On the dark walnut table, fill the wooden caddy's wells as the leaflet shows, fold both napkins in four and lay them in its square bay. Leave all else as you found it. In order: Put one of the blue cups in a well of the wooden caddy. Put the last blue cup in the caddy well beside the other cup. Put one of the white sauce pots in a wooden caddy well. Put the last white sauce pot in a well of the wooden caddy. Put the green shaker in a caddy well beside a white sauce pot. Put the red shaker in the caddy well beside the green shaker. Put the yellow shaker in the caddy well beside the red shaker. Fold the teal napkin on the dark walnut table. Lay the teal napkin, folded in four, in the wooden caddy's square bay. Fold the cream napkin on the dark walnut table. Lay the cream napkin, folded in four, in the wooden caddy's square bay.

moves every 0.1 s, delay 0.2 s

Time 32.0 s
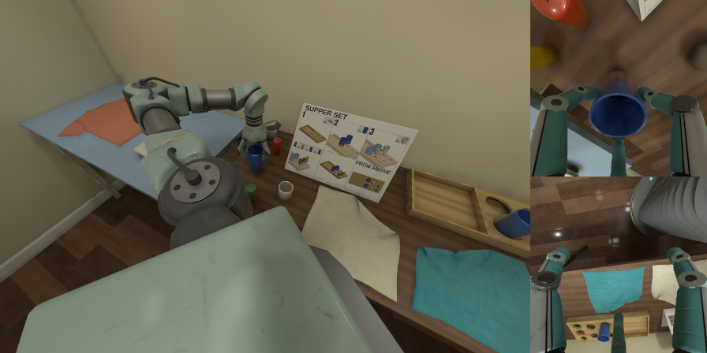C550 R608582219500600500457500590142t500418647i571541647m429541647e614544152 L488626385500600500577500436063t500538646i534480646m465480646e426557353 E565550

hold
hold
hold
L501494496
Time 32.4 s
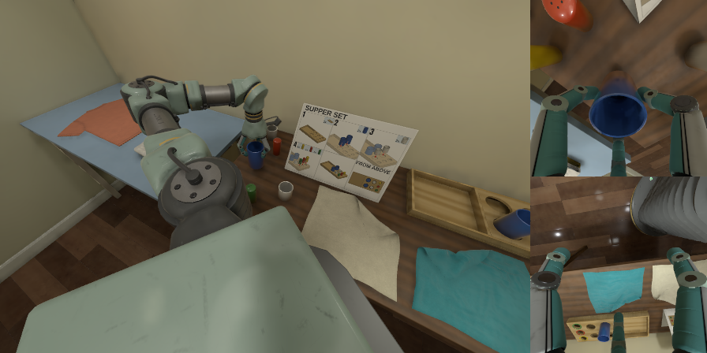C550 R608582219500600500457500590142t500418647i571541647m429541647e614544152 L488624385500600500577500436063t500538646i534480646m465480646e426557353 E565550

L502489491
L505480482e501502500
L508473474
L510467468
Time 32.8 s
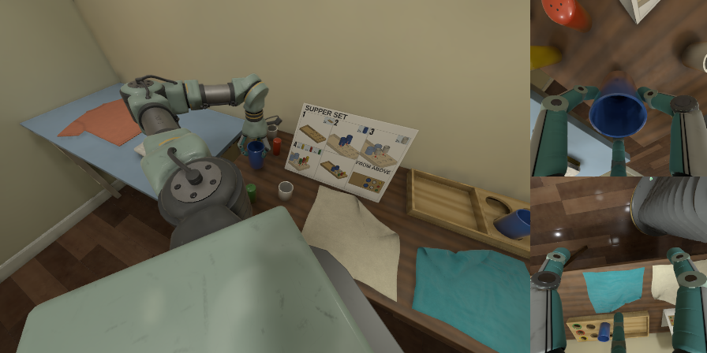C550 R608582219500600500457500590142t500418647i571541647m429541647e614544152 L489621383500600500577500436063t500538646i534480646m465480646e426557353 E565550

L510466468
L508472473
L506479480
L503487488
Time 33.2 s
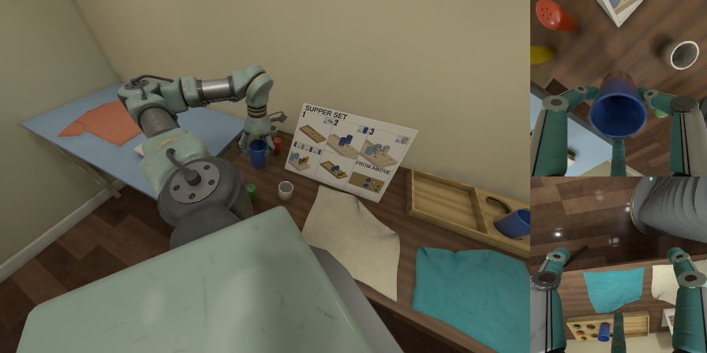C550 R608582219500600500457500590142t500418647i571541647m429541647e614544152 L493611374500600500577500436063t500538646i534480646m465480646e425556353 E565550

L501493494
hold
hold
hold
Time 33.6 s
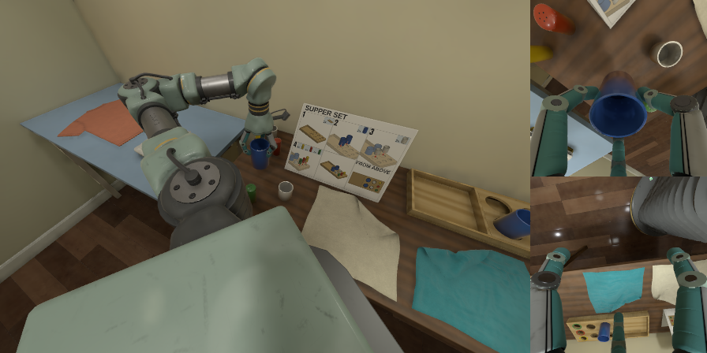C550 R608582219500600500457500590142t500418647i571541647m429541647e614544152 L494609371500600500577500436063t500538646i534480646m465480646e426556353 E565550

B505495498
B513487493
B521478488
L506496496501500501500 B529470483
B536463480
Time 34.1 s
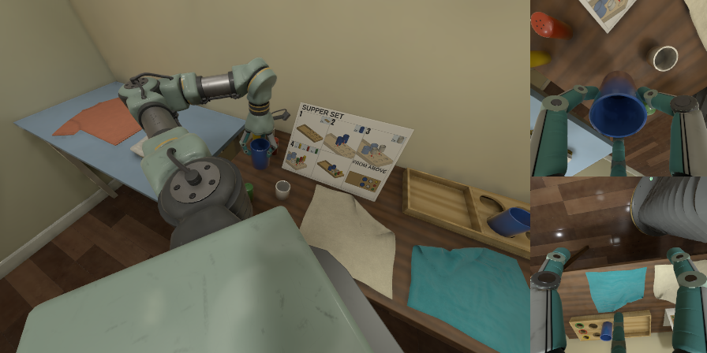C551 R609581219500600500457500590142t500418647i571541647m429541647e616544151 L495609370501600500577499436063t500538646i534480646m465480646e429556352 E565550

B541458478
B544455476
B544454475
B543455475
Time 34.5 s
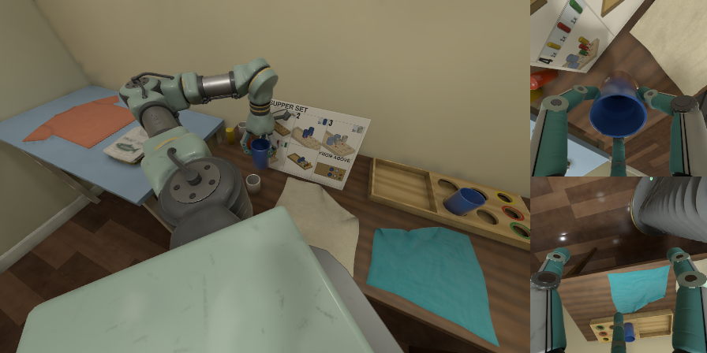C550 R609582219499600500457500590142t500418647i571541647m429541647e614544152 L494608371500600500577501436063t500538646i534480646m465480646e426556353 E565550

L497498499 B540458477
B536463480
B530470483
L497499500 B522477487
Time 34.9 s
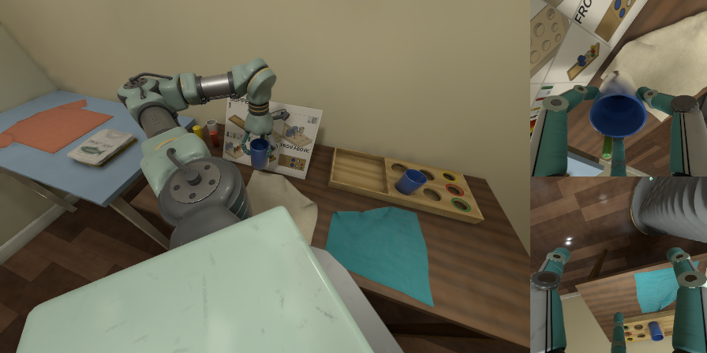C550 R608582219499600500457500590142t500418647i571541647m429541647e613544153 L493608371499600500577501437063t500538646i534480646m465480646e424556353 E565550

B514486492
B506494497
B506496497
B514490494
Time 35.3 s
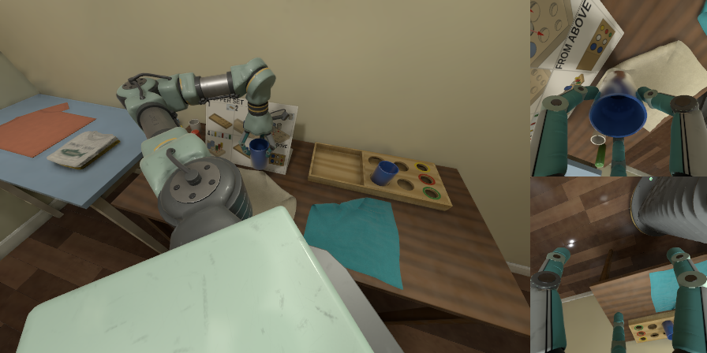C550 R607582219499600500457499590142t500418647i571541647m429541647e612544153 L492608371499600501577501437063t500538646i534480646m465480646e423556353 E565550

R502500500 B526482489
B535475485
B543469481
B548465478
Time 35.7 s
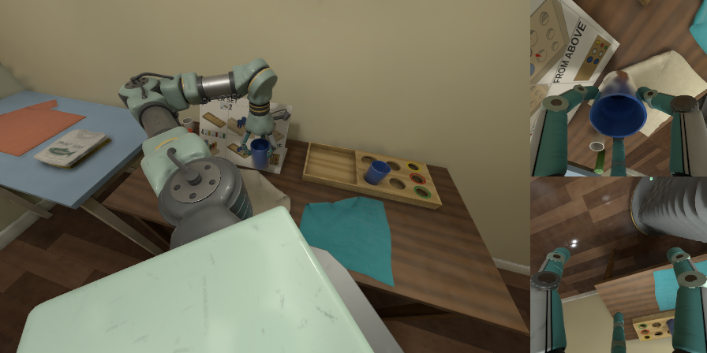C551 R609582219500600500457500590142t500418647i571541647m429541647e613544152 L495609370500600500577500437063t500538646i534480646m465480646e425556353 E565550

B551463477
B551463477
B550464477
B547466478
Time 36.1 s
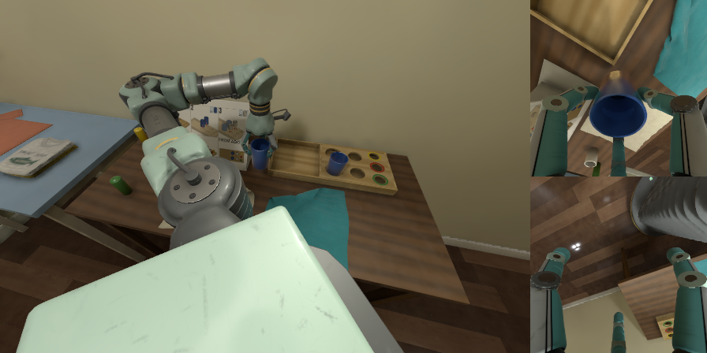C550 R608582219499600500457500590142t500418647i571541647m429541647e613544152 L493608371500600500577501436063t500538646i534480646m465480646e425556353 E565550

Li473517489 B542469481
B535474484
B527481488
B517488492
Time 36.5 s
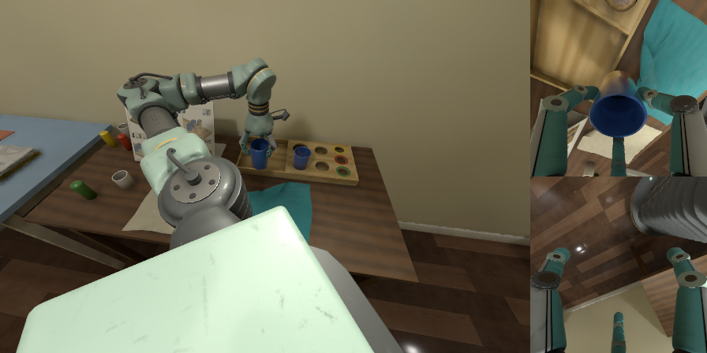C550 R607582219499600500457500590142t500418647i571541647m429541647e612544153 L493608371499600500577501437063t500538646i535480646m466480646e424556353 E565550

B507495497
hold
hold
hold
